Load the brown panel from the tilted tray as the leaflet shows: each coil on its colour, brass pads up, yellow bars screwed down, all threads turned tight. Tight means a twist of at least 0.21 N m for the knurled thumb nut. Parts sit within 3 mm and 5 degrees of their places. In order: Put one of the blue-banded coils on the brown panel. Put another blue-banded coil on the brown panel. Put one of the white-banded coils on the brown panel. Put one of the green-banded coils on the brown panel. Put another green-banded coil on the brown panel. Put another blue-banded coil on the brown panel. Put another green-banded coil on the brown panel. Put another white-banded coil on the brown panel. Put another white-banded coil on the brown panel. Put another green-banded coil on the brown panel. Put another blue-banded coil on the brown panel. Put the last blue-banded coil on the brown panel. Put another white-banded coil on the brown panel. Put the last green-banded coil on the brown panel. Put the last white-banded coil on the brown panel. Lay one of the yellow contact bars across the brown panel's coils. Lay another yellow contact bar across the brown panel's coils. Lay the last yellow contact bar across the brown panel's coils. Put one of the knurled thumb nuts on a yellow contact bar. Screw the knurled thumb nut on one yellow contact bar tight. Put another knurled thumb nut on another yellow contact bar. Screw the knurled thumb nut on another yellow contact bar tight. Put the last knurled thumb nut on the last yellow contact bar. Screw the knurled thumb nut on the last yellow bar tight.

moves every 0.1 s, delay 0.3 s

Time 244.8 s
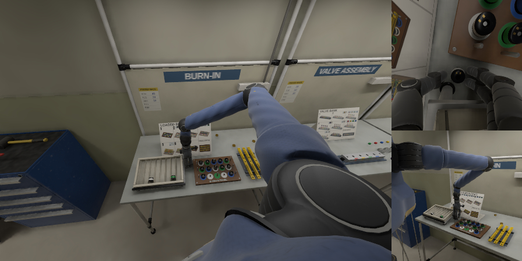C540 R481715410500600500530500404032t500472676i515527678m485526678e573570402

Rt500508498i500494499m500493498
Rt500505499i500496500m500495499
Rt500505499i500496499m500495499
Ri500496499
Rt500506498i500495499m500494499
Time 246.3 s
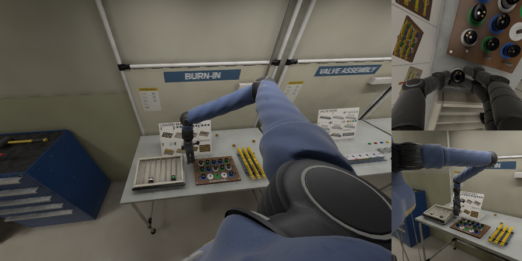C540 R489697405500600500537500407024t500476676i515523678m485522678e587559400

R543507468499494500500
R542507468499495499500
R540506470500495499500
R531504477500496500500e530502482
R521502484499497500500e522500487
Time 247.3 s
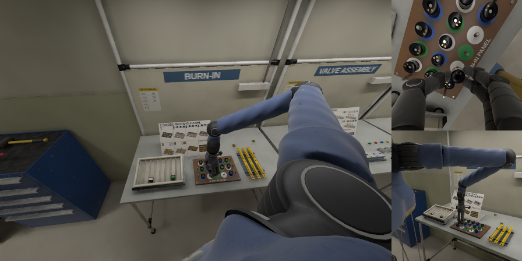C540 R524701381500600499551499414024t500476676i515522678m485522678e617561385

hold
hold
hold
hold
hold
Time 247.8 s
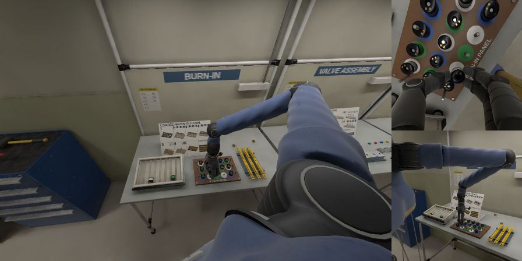C540 R524702381500600499551499414024t500476676i515522678m485522678e617561385

hold
R499498499
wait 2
R499499498501500500500
hold
R500502498
R500506499
R499511499
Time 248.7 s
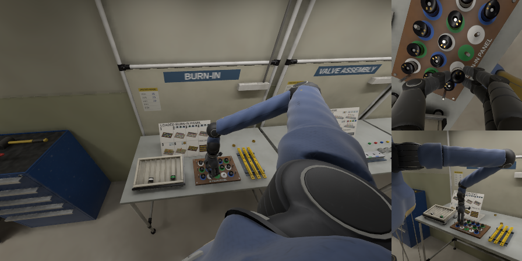C540 R524703381500600500551500414024t500476676i515522678m485522678e617561385

R500513499
R500512498
R500510499
R500507498
R499503498
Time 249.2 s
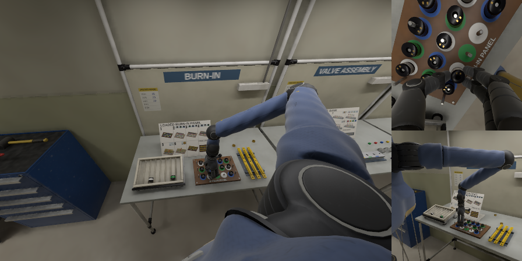C540 R524708381500600500551500414024t500476676i515522678m485522678e615564387

R499500498
hold
hold
Rt500504499i500497499m500496499
Rt500499500i500499500m500499500
Rt500498500i500502500m500502500
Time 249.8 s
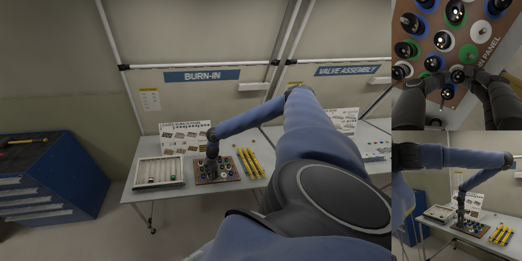C540 R524711381500600500551500414025t500475676i515523677m485522678e614565387

Rt500498500i500503500m500503500
R500500499t500497500i500504500m500504500
Rt500498500
Ri500501500
hold
R499494498t500499500
R499485498
R493476498501500499500m500501500
R482472496503501498500i500501500e486491509
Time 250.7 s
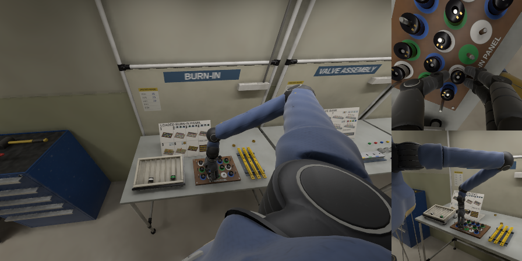C540 R524711381500600500551500414032t500472676i515527678m485526678e614565387

R469475493504501497500i500500501m500498499e465492519
R457482492505502496500t500504499i500498500m500495499
R450487492505502495500t500501500i500499500m500499500
R448489491505502495500t500504499i500497499m500497499
R449489491505502496500t500499500i500499500m500500501e427497523
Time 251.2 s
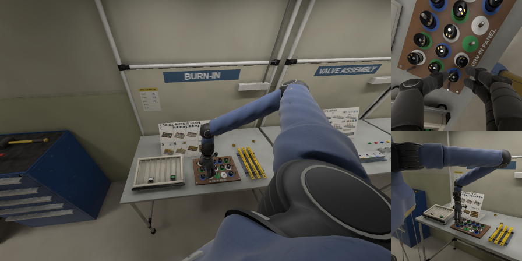C540 R511699379503600505550503413031t500472676i515527678m485525678e601561394

R450489490506502496500t500503499i500497499m500497499
R451488490506501496500t500499500i500500501m500500501
R450488490505501496500t500503499i500497499m500497499
R450489491505502496500t500507499i500495499m500495499e425494505
R451489491506502496500t500499501i500501500m500502500e428494502
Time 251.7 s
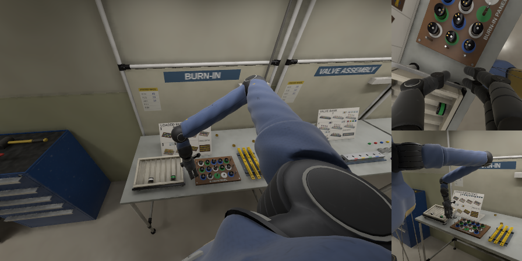C540 R485693375511598515547508412026t500475675i515524677m485523677e561560405

R458490492505501496500t500497502e437492498
R470493493503501497500e450484496
R482496495502501499500e466481496
R493500497e483486499
R500502498e493492500
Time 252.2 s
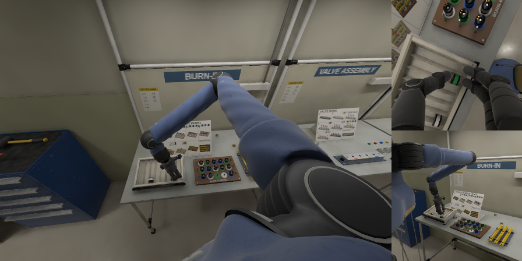C540 R463689371517596522545512412027t500475676i515524678m485524678e526556405

R500501500e496492499
Re497495499
R499499499
R500499498
hold
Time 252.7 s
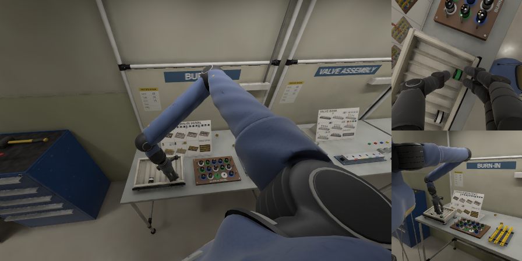C540 R461690371518596523545513412028t500474677i515525678m485524678e518548404

R500499498
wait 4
R500499498
hold
hold
hold
R500506499
R499513500
R499515501
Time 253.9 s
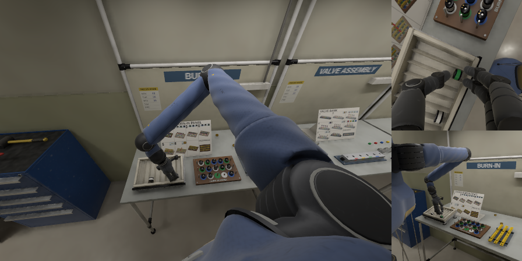C540 R461690371518596523545513412028t500474677i515525678m485524678e519548404

R499512501
R500508501
R499504502
R499500506
R499497510m500501501
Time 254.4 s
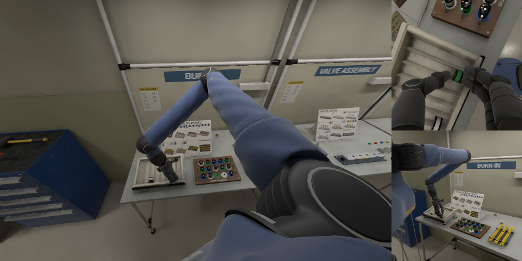C540 R461696372518596523545512412028t500474677i515525678m485524678e518553404

R498496513
R498496512e505495501
R499497508
R499498503
R501499497m500499500
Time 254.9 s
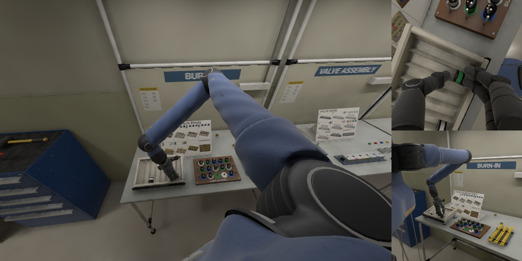C540 R460696377518596522545512412028t500474677i515525678m485525678e520552405

R502497493
R502497493
hold
R500498497
hold
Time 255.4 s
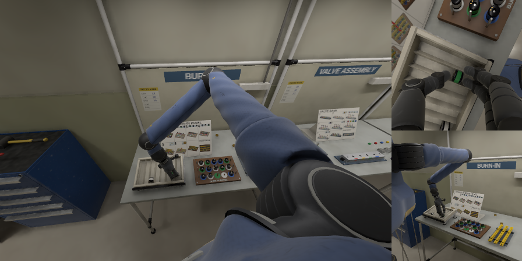C540 R461696377518596523545513412028t500474677i515525678m485525678e521552405

hold
hold
R499505500
R499510501t500504500i500497501m500495500
R499510501t500505500i500496501
